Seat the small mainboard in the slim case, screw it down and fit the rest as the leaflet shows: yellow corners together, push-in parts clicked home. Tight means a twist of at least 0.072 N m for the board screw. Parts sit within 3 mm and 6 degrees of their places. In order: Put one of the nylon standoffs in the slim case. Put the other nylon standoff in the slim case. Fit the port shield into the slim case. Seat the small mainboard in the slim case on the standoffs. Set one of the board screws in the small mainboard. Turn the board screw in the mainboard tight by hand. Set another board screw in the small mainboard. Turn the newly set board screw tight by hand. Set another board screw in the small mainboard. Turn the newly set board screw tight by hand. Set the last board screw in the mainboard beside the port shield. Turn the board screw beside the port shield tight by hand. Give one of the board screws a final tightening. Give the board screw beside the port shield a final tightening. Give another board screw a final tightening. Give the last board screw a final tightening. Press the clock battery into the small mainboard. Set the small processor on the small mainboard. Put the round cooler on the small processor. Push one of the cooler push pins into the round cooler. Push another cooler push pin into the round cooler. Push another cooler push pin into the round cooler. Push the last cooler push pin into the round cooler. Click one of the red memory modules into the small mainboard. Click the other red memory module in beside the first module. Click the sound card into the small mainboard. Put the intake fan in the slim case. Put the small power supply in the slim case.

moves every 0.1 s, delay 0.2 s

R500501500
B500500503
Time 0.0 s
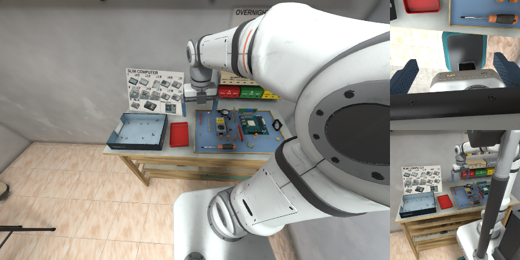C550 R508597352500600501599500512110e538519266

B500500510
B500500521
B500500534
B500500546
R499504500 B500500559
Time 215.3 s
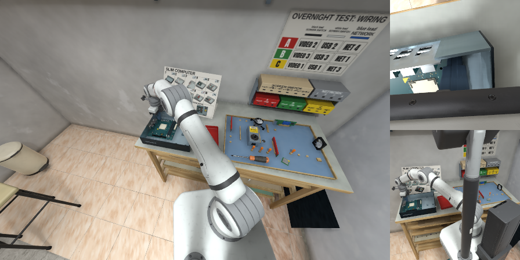C550 R440670418500600500552500585000e487577346

R501508501500561500500
R501508501500561499500
R501508501500561499500
R501508501500562500500
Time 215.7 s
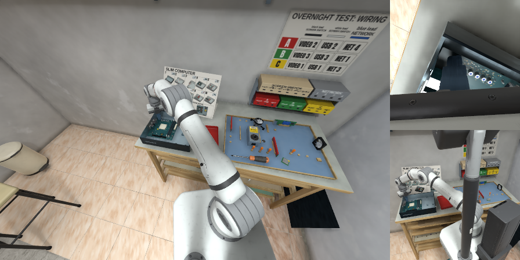C550 R440670418500600500599500512000e487577346

R501508501500562500500
R501508500500561499500
R501508500500561499500
R501508500500561500500
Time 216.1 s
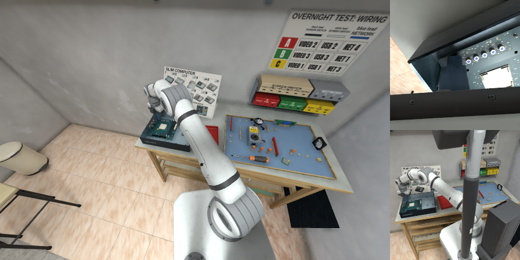C550 R440670418500600500571500430000e487577346

R501508500500562500500
R501508500500562499500
R501507500500561499500
R501507500500557499500
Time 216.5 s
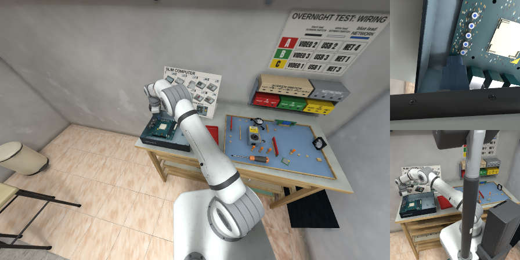C550 R440670418499600500490500401000e487577346

R501507500500536499500
R501507500500514500500
hold
hold
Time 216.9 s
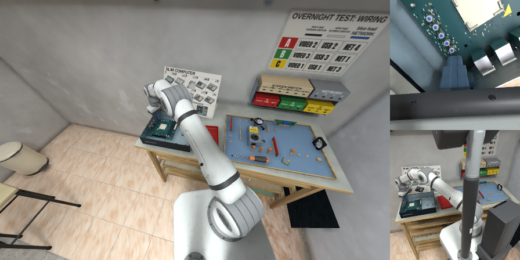C550 R440670418500600500432500427000e487577346

R501504500
R501501500500497499500
R501501500500476499500
R500501500500453500500
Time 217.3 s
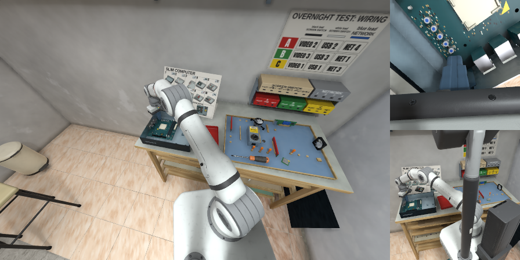C550 R440669418500600500436500423000e487576346

R500503500500442501500
R500504500500440501500
R500504500500440500500
R500504500500440500500
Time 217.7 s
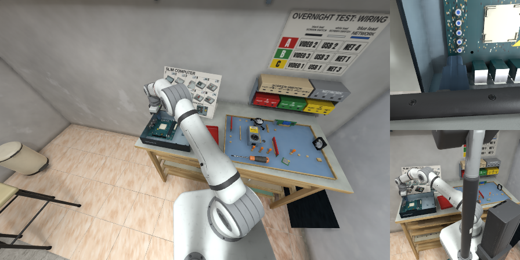C550 R440669418500600500504500400000e487576346

R500504500499440500500
R500504500499440500500
R500504500500440500500
R500503499500440500500
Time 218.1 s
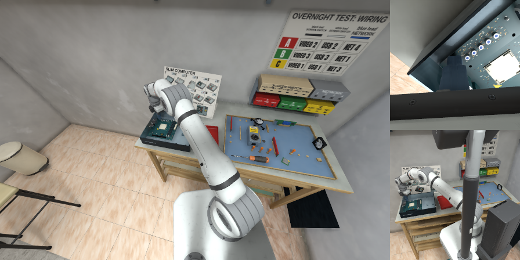C550 R440669418500600500581500441000e487577346

R500503499500440500500
R500504500500440500500
R500504500499440500500
R500504500499440500500
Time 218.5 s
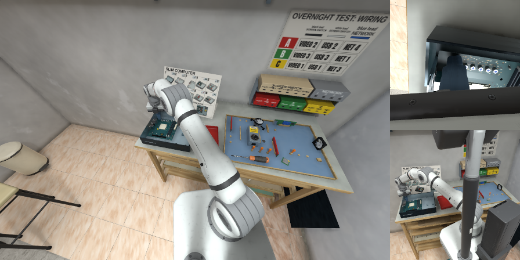C550 R440669418500600501596500526000e487576346

R500504500500440500500
R500504500500440501500
R500503500500440500500
R500504500500440500500
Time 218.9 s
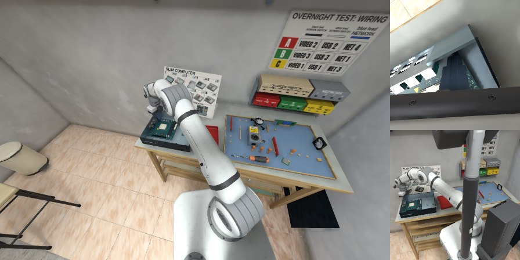C550 R440669418500600500540500592000e487576346

R500504499500440500500
R500504499500440500500
R500503500500440500500
R500504500499440500500
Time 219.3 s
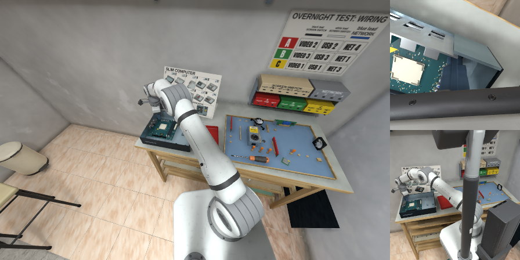C550 R440669418500600500444500583000e487576346

R501504500499440500500
R500504500500440500500
R500503500500440501500
R500504500500444501500
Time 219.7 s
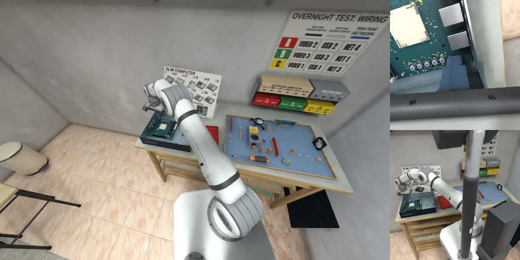C550 R440669418500600500402500519000e487576346

R500507500500465500500
R500510500500491500500
R500509500500522500500
R500508500500547500500
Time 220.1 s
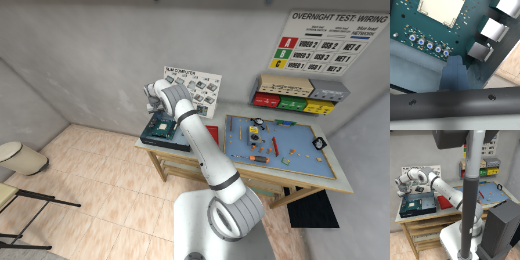C550 R440670418500600500406500467000e487577346

R500508500500558500500
R500508500500560500500
R500508500500560499500
R500508501500560499500
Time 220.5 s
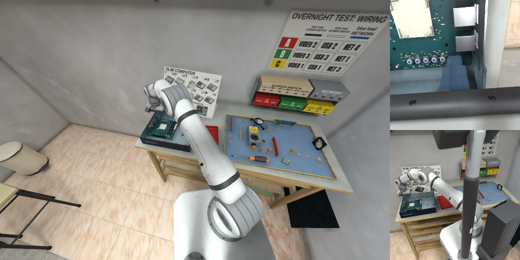C550 R440670418500600500409499541000e487577346

R500508501500560500500
R500508501500560500500
R500508501500561500500
R500508501500561499500
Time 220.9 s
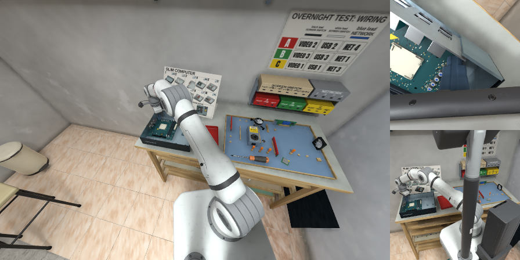C550 R440670418500600500474500596000e487577346

R501508501500560499500
R501508501501560499500
R501508501501560500500
R501508501500560500500
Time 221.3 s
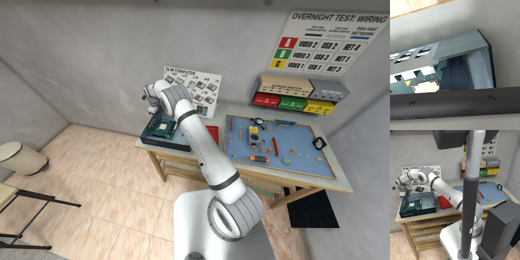C550 R440670418500600500558500582000e487577346

R501508501500560500500
R501508501500561499500
R501508501500561499500
R501508501500560500500
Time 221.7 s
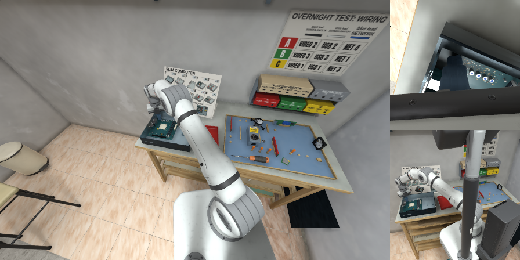C550 R440670418500600500600500507000e487577346

R501508501500560500500
R501508500500560499500
R501508500500560499500
R501508500500560500500
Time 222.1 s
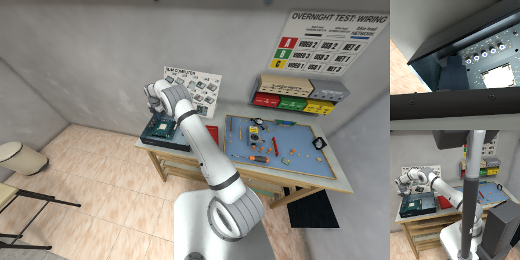C550 R440670418500600500569500428000e487577346

R502508500500561500500
R502508501500557499500
R502508500500536499500
hold
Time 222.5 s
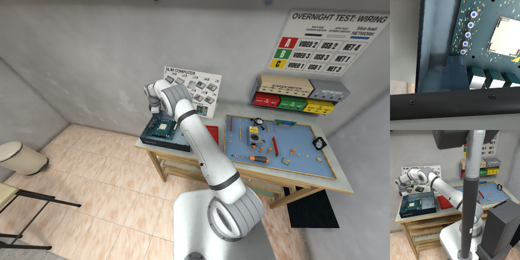C550 R440670418499600500490500401000e487577346

hold
hold
R501505499
R501502499500501499514
hold
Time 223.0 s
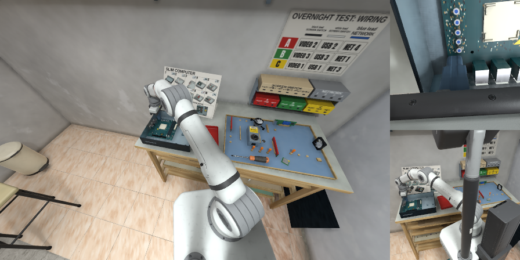C550 R440670418500600500479500402000e487577346

R500502500500500500500
hold
hold
hold
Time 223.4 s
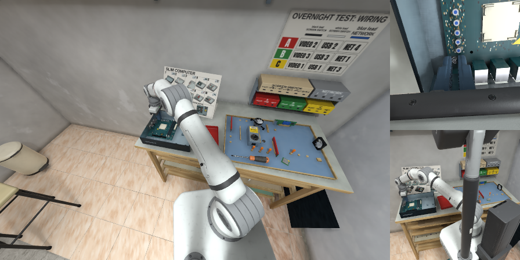C550 R440670418500600500478500402014e487576346

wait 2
R500506500
R500508500500500500486
R500508500
hold
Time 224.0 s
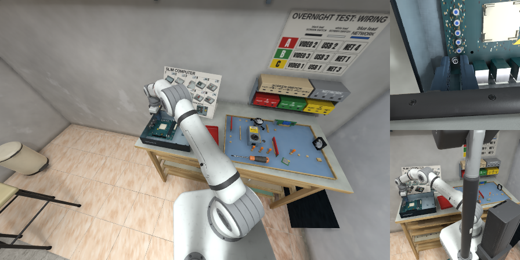C550 R440671418500600500478500402014e487577346

hold
hold
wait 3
R501504500500515500500
R501504500500530500500
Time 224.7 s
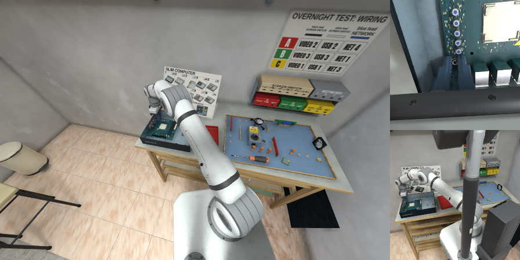C550 R440671418500600500478500402008e487577346

R501504500500535500500
R501504501500533500500
R500504501500521499500
hold
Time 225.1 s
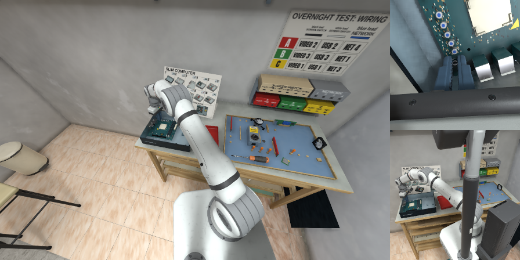C550 R440671418500600500441499419008e487577346

R500504501501501500500
hold
hold
R500504501500499500514
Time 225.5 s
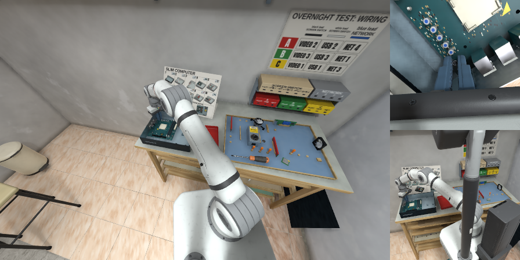C550 R440671418500600500431500427007e487577346

R500504501500499500505
hold
hold
hold
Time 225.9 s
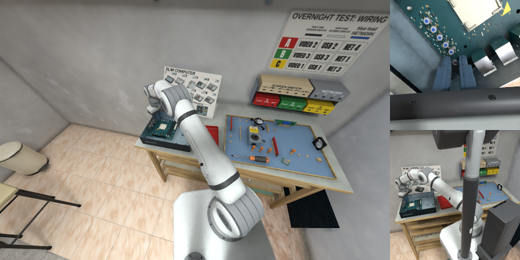C550 R440671418500600500432500427012e487577346

hold
R500494500500498500500
R500485500500495500488
R500485499500483500500
R500492499500470500500
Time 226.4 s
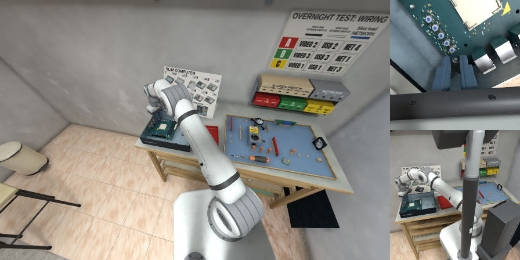C550 R440667418500600500434500424012e487576345

R500495499500463500500
R500495498500461500500
R499495495500461500500
R498496493500460500500
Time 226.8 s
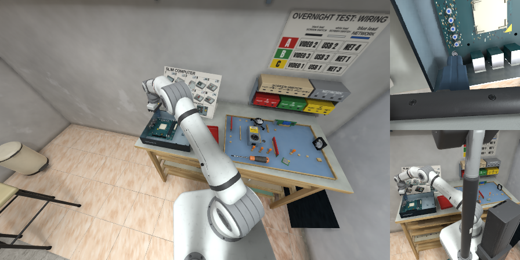C550 R440662417500600500479500402000e488573344

R498498491499458500500
R498500489499456500500
R498502488500455500500
R498503488500453500500
